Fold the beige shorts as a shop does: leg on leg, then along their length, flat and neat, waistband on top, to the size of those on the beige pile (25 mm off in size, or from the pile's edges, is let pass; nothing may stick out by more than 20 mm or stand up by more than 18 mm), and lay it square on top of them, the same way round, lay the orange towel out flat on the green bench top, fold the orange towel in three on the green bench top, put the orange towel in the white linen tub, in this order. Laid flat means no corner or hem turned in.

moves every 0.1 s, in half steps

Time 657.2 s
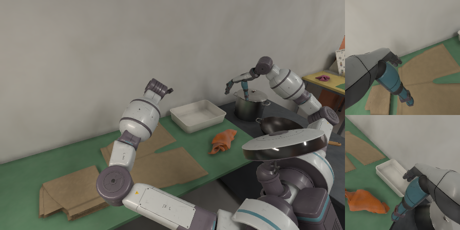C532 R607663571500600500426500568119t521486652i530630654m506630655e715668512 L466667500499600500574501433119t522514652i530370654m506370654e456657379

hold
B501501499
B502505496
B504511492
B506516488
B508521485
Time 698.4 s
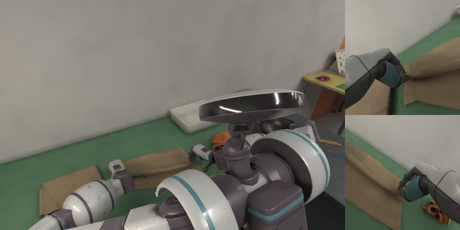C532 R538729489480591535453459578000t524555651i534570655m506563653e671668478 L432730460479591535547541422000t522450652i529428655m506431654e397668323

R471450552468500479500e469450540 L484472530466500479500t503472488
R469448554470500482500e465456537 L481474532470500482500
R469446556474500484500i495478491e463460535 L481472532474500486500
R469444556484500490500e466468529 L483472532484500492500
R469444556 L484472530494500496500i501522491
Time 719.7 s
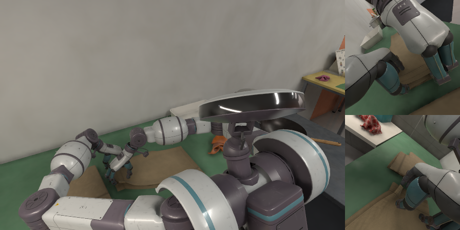C532 R438734458500600500413500451055t521521653i530596655m506596654e569668497 L425734481500600500413500451055t521480653i530404654m506404654e401669362

R504518490e502504500 L500514500
R506518490e504504500 L500512500
R506518488e504506500 L500510500
R504512492 L500506500e500498500
Le498494500
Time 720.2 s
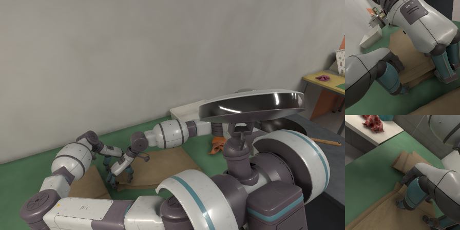C532 R440739455500600501413500451055t521520653i530596655m506596654e570669497 L425737481500600500413500451055t521480653i530405654m506404654e401671362

hold
hold
hold
hold
R500488502
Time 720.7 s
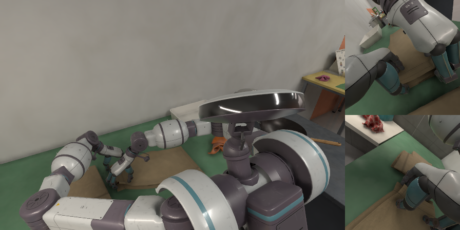C532 R440739455500600501413500451055t521520653i530596655m506596654e570669497 L425737481500600500413500451055t521480653i530405654m506404654e401670362

R498476504t502499500
R498470506 Li500499501m501500501
R498474506t500500501
R498480508t499500500 Li499500501
R496486510
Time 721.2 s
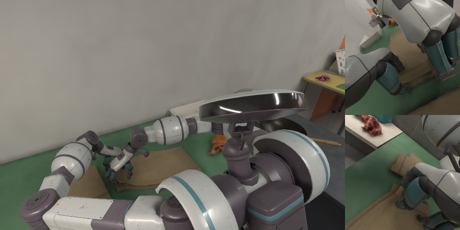C532 R439733457500600501413500451056t522520654i530596655m506596654e570667497 L425737481500600500413500451055t521480653i530404655m506404655e401670362

R498492514
R502496516 Li500500499
R506498522 Lm499500500
R508498524
R508498522
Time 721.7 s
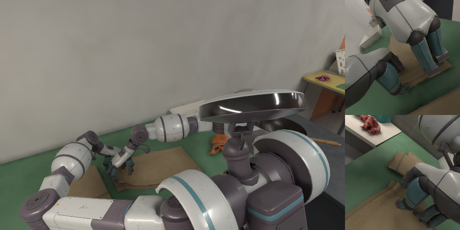C532 R440732462500600500413500451056t521520653i530596655m506596654e571666498 L425737481500600500413500451055t521480653i529404654m506404655e401670362

R506500514 L502502500
R504504504 Lm500500499
R504508496
R506514490e504500500
R508518488e506502500
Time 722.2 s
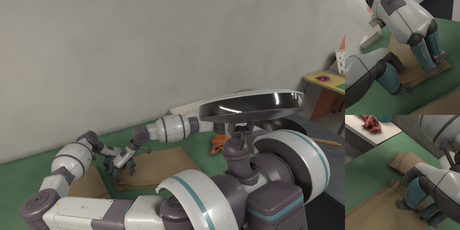C532 R442734462500600500413500451056t521520653i530596655m506596654e573667498 L425737481500600500413500451055t521480653i529405654m505404654e401670362

R510520488e506506500 Li501499500
R510518486
R508512488 L500500502m500500501
R508508488
R508506488 Li500500501
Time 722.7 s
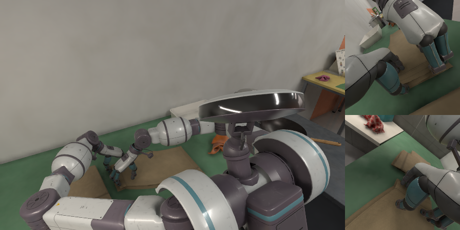C532 R444737459500600501413500451056t521520653i530596655m506596654e574668498 L425737481500600500413500451055t521480653i530404654m506405654e401670362

R506506488
R506506490 Lm501499500
R504506490 Li500499500
R504506494
R502506496
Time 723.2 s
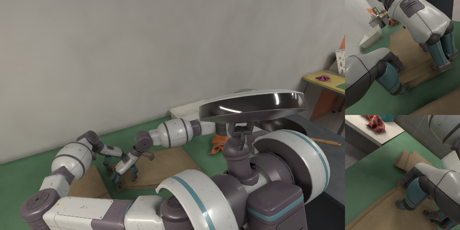C532 R445738456499600501413500451056t521520653i530596655m506596654e575669498 L425737481500600500413500451055t521480653i530404655m506404654e401670362

R502508498
hold
R500502498i500499500 Lm499499500
R498498498
R494494498 Li499499499
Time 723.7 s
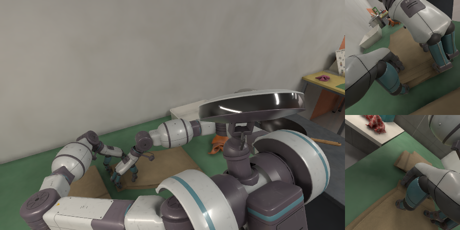C532 R445738456499600500413500451055t521520653i530595655m506595654e575670498 L425737481500600500413500451055t521480653i530404655m506404654e401670362

R492490498
R492490498m500501501
R490492500i500501500 Lm500499501
R488496500
R486498500 Li500500501
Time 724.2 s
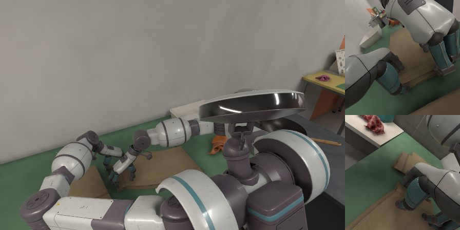C532 R443736456500600500413500451056t521520653i530595655m506596655e573669498 L425737481500600500413500451056t521480653i529404654m506404655e401670363

R486502500m500499499
R486504502 L500502500
R492506502
R496506502 L500504500
R500508502 Li501500500
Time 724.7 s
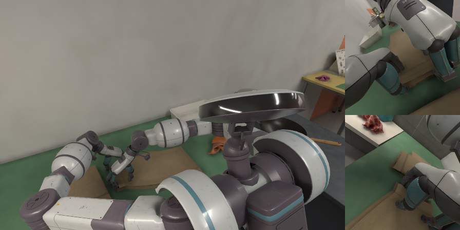C532 R440738456500600500413500451055t521520653i530596655m506595654e570669497 L425737481500600500413500451055t521480653i529404655m506404655e401670362

R500508502e500498500 L500506500
R500510502e500498500 Lm500500499
R500510502 L500508500
R500510500
hold
Lm500499501
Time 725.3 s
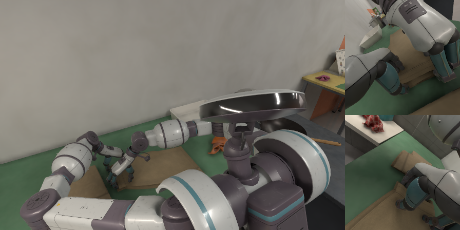C532 R440739456500600501413500451055t521520653i530596655m506595654e570670497 L425738481501600500413501451055t521480653i530405655m506404654e401670362

Rm500501501
Rt500502500i500498500m500499501 Lt500498500i500502500m500501501
Rt501504500i500497500m500499500 L502506500t500496500i500503500
R502506502t501514498i500492499m500496499 L502506502t501488499i500508499m500503500
R504506504t502525495i500485497m500492498 L502506502t502477496i500515497m500507498
R504506504t503533493i500480496m500489498 L502506502t502469492i499521495m500511497
R502504502t503526493i500483496m500490498 L502506502t502476493m500510498
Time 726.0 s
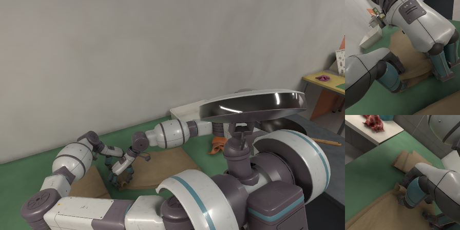C532 R441740457500600501413500451024t522540650i530582652m506588653e571670497 L426738482501600500413501451024t523460650i530418652m506411653e401670363

R502502502t501514497i500489498m500491499 L502504502t500489497i500509498m500508499
R504502502t500502500i500497500 L502502502t499502502i500501501m500504501
R504502502t499497502i500500501m500497501 L502502502t499506503i500499502
R504500502t499493503i500503502m500501501 L504502502t499509503i500496502m500500501
R504502502t499487505i500507503m500502502 Lt499512504i500493503m500498502
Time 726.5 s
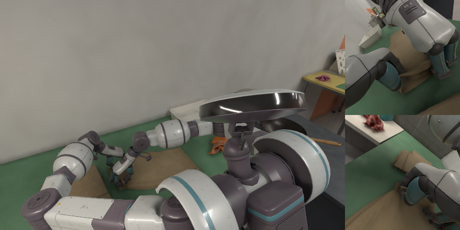C532 R442740457499600501413500451008t523549649i530574652m506580653e572670497 L427738482500600500413500451012t523454649i529425652m506419653e402671363

R504502504t499484505i500509503m500504502 L502504502t499513504i501491503m500497502
Rt499488503i500506502m500501502 L502504502t499508503i500494502m500498502
R502504502t499491502i500504501 L504506502t499505501m500500501
R502506502t499497501i500500501 L504506502t499501501i500499501
R504506504t500501500 L504506502t500499500i500498500m500499500
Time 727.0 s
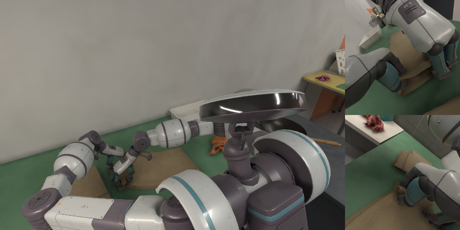C532 R442739457499600501413500451027t521535653i530581654m506583655e573670497 L427738483500600500413500451025t522465653i529420654m506418654e402671364

R504506504t500507499i500496499m500498499 L504506502t500492499i500502500m500501500
R504506504t501515496i500491497m500495498 L504506504t502482495i500508498m500504499
R504506504t502523493i500486495m500492497 Lt503473491i500515496m500508498
R504504504t503527490i500483494m500490497 L502506502t503473489i500517494m500509497
R504502502t503521491i500486495 L502504502t502481492i500513495m500508497
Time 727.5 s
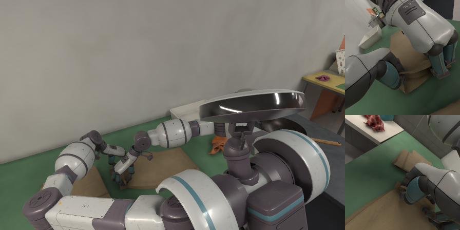C532 R443740458499600501413500451004t522551649i530572652m506578653e574670497 L429738483500600500413500451002t523448649i530428652m506424653e402671364

R504502502t502517493m501494499 L502504502t502483493i500514495
R504502502t502517493i499486495m501496499 L504504502t502483493m500504499
R504502504t502517493i499485495m500496499 L504504502t502482493i499515495
Rt502518493i499484495m500495499 L504504502t502481492i499516494m500504499
R502502504i499483494 L504504502m500505499
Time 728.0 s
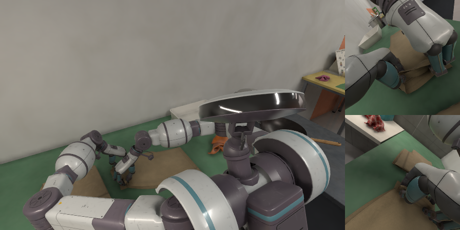C532 R444740459499600501413500451000t522554649i530573653m506571651e575670498 L429738484500600500413500451000t523447649i530427653m506428651e402671365

R504502504t503519492i499482494m500495499 L504504504t502481492i499517494
Rt503520491m500494498 L504504504t502480492
R504502502t503521491i499481493 L504504504i500518494
Lt503479491m501505498
Li500519493m501506498
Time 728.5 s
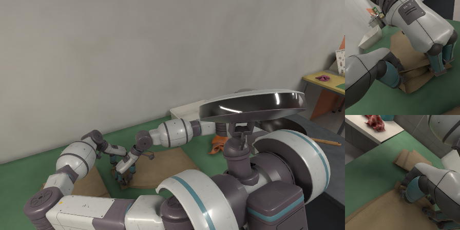C532 R445740459499600500413500451000t522553650i530572654m506570652e576670498 L430738484500600500413500451000t523447650i531428654m506429652e402671365

Rt503522490i500481492m501494498 Lt502478491
hold
Li499519492
Lt502477490i499520492m500507497
hold
L502506500
hold
Rt502520491i498482493m500495498 Lt502479491i499519493m501506498
R498502500t502517493i498484494m500496498 L498504500t501484493i499516494m501504498
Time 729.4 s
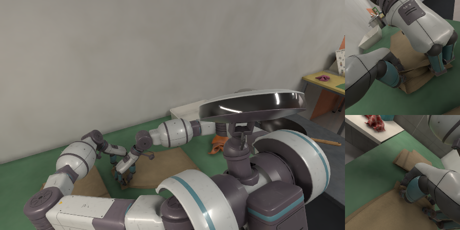C532 R445740459500600501413500451000t523554650i531572654m506570652e576670498 L430738484500600500413500451000t523446650i531428654m506430653e402671365

R496500500t502516494i498485495m500496499 L496502498502500498500t501486495i499514495m500504499
R496498500t501510496i498489496m500498499 L496502498t500491497i499511496m500502499
R496496498t500498501i499496499m500502501 L494500498t499502501i499504499m500499501
R496496498502500498500t499488503i499503501m500506502 L494500498500500498500t499512502i499498500m500495501
R496498498i500502501m500504502 L494498498t499511502i499499500m500497501
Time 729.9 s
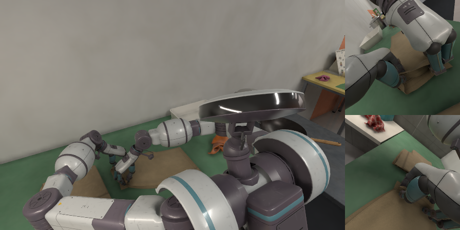C532 R445739459500600501413500451000t522552651i530572654m506571653e575669498 L429737484501600501413502451000t522449651i530427654m506429654e402671364

R496498498t500485502i500506500m500507501 L494498498502500498500t499513502i500495500m500494501
R496498498t500495501i500502500m500501500 L494498498502500498500t500505501i500497500m500498501
R496496498500500498500t500496500i500504500m500503500 L496498498t500505500i500495500m500496500
R496498498t500500499i500501500 L496498498502500498500t500501500i500499500m500499500
R496498498t500496500i500505500m500505500 L494498498502500496500t500504500i500496500m500496500
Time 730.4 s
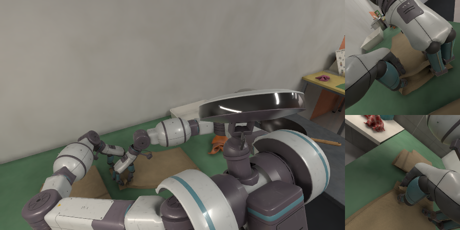C532 R443738458501600501413502451019t521538653i530577655m506577654e573669498 L428737483503600502413504451019t521462653i530422654m506423654e402672363

R494498496502500498500t500499500i500501500m500501500 L494498496t500501500i500499500m500498500
R494498496t500496500i500504500m500504500 L494498498502500498500t500504500i500496500m500495500
R494498496t500498500i500501500m500501500 L494498498502500498500t500501500i500499500m500499500
R494498498t500495500i500505500m500505500 L494500498502500496500t500504500i500496500m500496500
R494498498500500498500t500499500i500501500m500501500 L496498498t500501500i500499500m500499500
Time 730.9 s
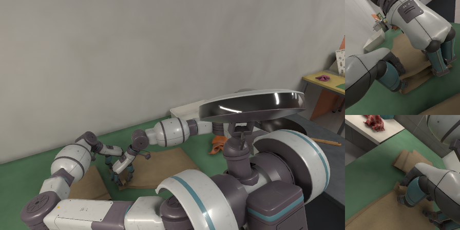C532 R442738458502600502413503451027t521534653i530581655m506582654e571668497 L426736483506600504413507451026t521465653i530419654m506419654e402672361

R496500498t500496500i500504500m500504500 L496500496500500496500t500505500i500496500m500496500
R496500498t500499500i500501500m500501500e492490500 L496500496t500501500i500499500m500499500
R496500498502500498500t500495500i500505500m500505500e494488502 L496502498502500498500t500505500i500496500m500496500
R496498498t500499500i500501500m500501500 L496498500502500498500t500501500i500499500m500499500
R496500498t500495500i500504500m500504500 L496500498t500504500i500496500m500496500
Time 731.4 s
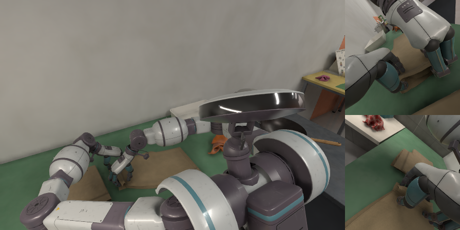C532 R441737457504600503413505451035t521530653i530586655m506586654e568666497 L426736482508600505413510452034t521469653i530415654m506415654e402673360

R496500500t500498500i500501500m500501500 L496498498t501501500i500499500m500499500
R498502498t500495500i500505500m500505500 L498502498t501504500i500496500m500496500
R498502498t500499500i500501500m500501500 L498502498t500501500i500499500m500499500
R498500498t501496500i500504500m500504500 Lt500504500i500496500m500496500
Rt501494500i500506500m500506500 L498500500t500507500i500494500m500494500
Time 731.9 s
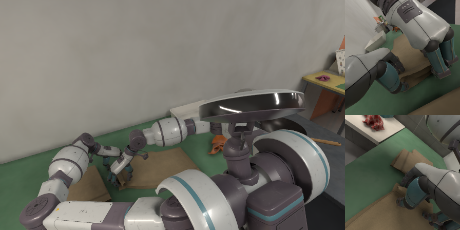C532 R440737457504600503413505451043t521526653i530590655m506590655e568666497 L425736482509599505413510452041t521473653i530411654m506411655e402673360

Rt500491500i500509500m500508500 Lt500510500i500491500m500491500
Rt500493500
Ri500503500
hold
Rm500501500 Li500499500m500499500
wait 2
R500502500 L500502500
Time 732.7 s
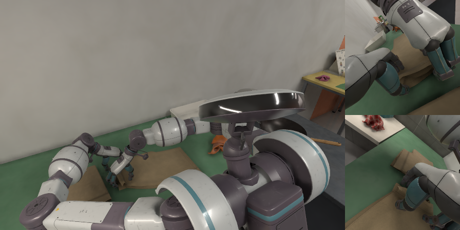C532 R440738457504600503413505451060t521518653i530598655m506598655e568667497 L425736482509599505413510452060t521482653i530402654m506402655e402673360

hold
hold
R498502500 L500502500
R500504500 L500504500e500498500
R500508500 L500508500e500496500
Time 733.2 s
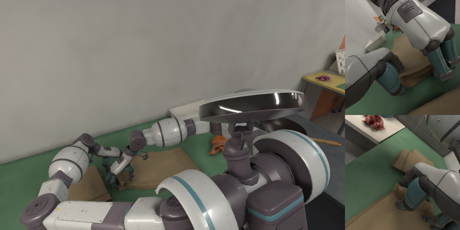C532 R440738457504600503413505451060t521518653i530598655m506598655e567667497 L425737482509599505413510452060t521482653i530402654m506402655e402673360

R500510500 L500508500
R500512500 L500512500
R500510500 L500516500
R500510500
Ri500501500
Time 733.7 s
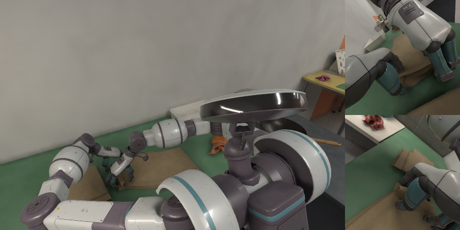C532 R440739456503600503413504451060t521517653i530597654m506598655e568668496 L425737482508600505413509451060t521482653i530402654m506402655e402673361

hold
hold
L500514500500500500500
R500508502t500502500i500499500m500498500 L502512500498500504500t500499500i500502500m500502500
Rt500506500i500497500 L502512500498500504500t500495500i500503500
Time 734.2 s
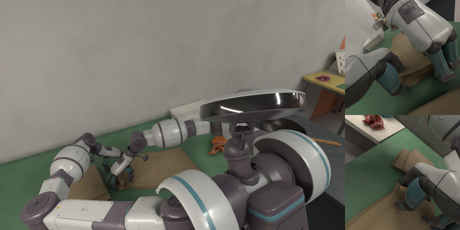C532 R440740456503600503413504451059t521518653i529597654m506598655e568668496 L425738482505600503413505451059t521482653i530403654m506402655e402672361

R502508504502500496500t501513499i500492499m500496499 L504510502t501487499i500508499m500504499
R504508504t502523496i500485498m500493498 L504510502t502477496i500514498m500508498
R504508504t503530493i500479496m500489497 L504510502500500496500t502469493i500519496m500511497
R504508504t502524494i500483497m500490498 L504508502t502476494i500516497m500510498
R504504504t501511498i500491499m500493500 L504506502502500498500t500490498i500509499m500507500
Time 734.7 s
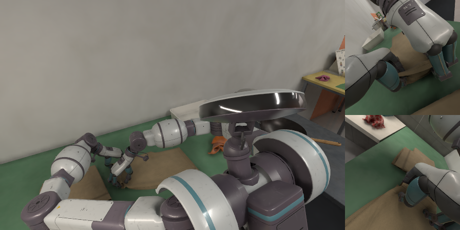C532 R441740457505600503413506451015t523546648i529578651m506586652e568668496 L426738482505600503413506451013t524452647i530421651m506414652e402672362

R504502504502500498500t500499502i500499501 L502504502502500498500t499503502i500502501
Rt499496502m500498501 L502504502t499507503i500499501
R502504502t499493503i500503502m500500501 Lt499509503i500497501m500499501
R504504504t499489503i500506502m500501501 L504506502t499512504i500494502m500498502
R506504504500500498500t499486503i500509502m500503501 L504506502500500498500t499514503i500492502m500497502
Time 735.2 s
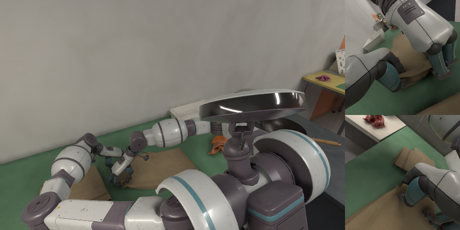C532 R442740458505600504413507451023t522539651i529580653m506585654e568667497 L427738483506600504413508451023t522461651i530419653m506415654e402673362

Ri500507502m500500501 Lt499510503i500495502m500499502
R504506504t499491502i501506502 L500508502t499509502i500497501
R504506504502500498500t500498501i501503501m500499500 L500508502t499505502i500500501
Rt500501501 L502510502500500498500t500500501i500501500m500501500
R502508502t501509498i500497499m500498499 Lt500494499i500505499m500503499
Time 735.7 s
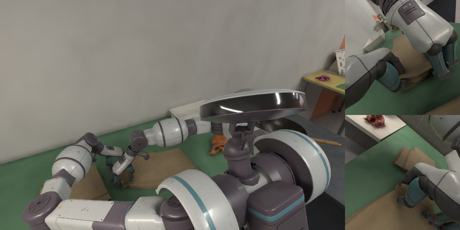C532 R443739458506600505413507452033t521531654i530584654m506586654e569667497 L428737483508600504413509451029t522465653i530416655m506415655e402673362

R502508502500500498500t501514497i500493499m500496499 Lt500491498i500507498m500504498
Rt501514497i500491499m500495499 Lt500495499i500504499m500503499
Ri500494499 Lt500500501i500501500m500501500
R502506502t500504499 Lt500503501i500498501m500499501
Rt500500501i500499500 Lt500503501
Rt500497501i500500501m500499500 Li500499500m500500501
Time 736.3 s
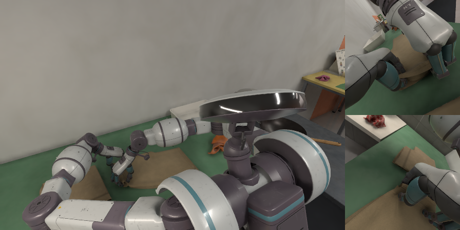C532 R443740458506600504413508452016t522543652i530577653m506581653e569667497 L428738483508600504413509451020t522459652i530419654m506418654e402673362

Ri500501501 L500508500m500501500
R502506502t500496501m500500501 Lt500504501
R504508504t499494502i500503501 L502508502m500501500
R504508504502500498500m500498501 L502508502502500498500t500502501
R504508504t500498501i500501501m500499500 L502508502t500494499i500505499m500503499
R504508504i500501500 L502510502t501482495i500511497m500506498
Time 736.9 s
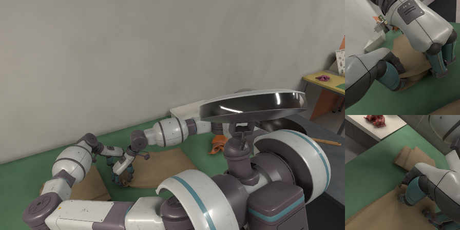C532 R443739459507600505413508452021t521538653i530578654m506581655e569666497 L428738483508600505413510452017t522458652i530421654m506420654e402674362

R506508506500500498500t501509498i500495499m500497499 L504510502t503472489i500518494m500510496
Rt502518495i500489497m500494498 L504508502500500498500t503475490i500516495m500509497
R506508506502500496500t503526491i499483495m501491497 L502506502m500507498
Rt503527489i499482493m501491496 L502504502500500498500t502483493i499513496
R504506504m500492497 L502506502500500498500t502482493i499514496m501506499
